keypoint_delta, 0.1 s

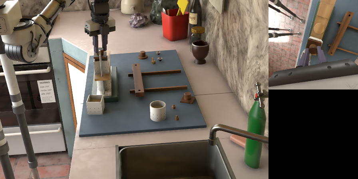R -165 545 1366, -10 99 9, 83 3 55, 27. Base. Camera 767, -3 48 88, 100 6 0

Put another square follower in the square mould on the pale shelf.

R500502500507500504493500496 B500500500
